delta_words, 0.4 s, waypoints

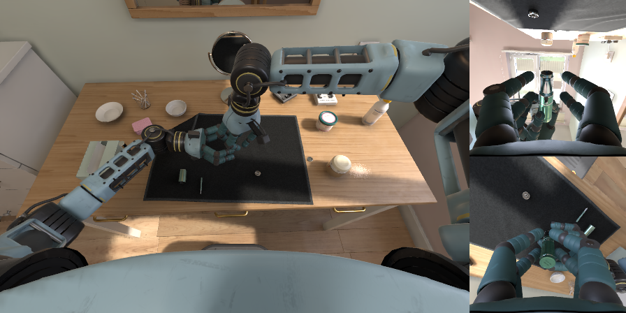R 7 434 296, -10 99 2, -84 -8 -53, 7, tips 19 -13 129, 19 10 128, -19 18 130, -19 -18 131. L -12 484 313, 99 10 -3, 2 3 100, 40, tips 19 28 131, 19 -28 131, -19 -28 131, -19 28 131. Base. Head 0 60. Camera 616, 0 87 49, 100 0 0

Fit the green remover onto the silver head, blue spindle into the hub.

R right 6 open 1t500500500i500500500m500493498r500508497 L left 20 up 2 tipaway 0 open 1t500500500i500499500m500500500r500500500 B500500500 E499500
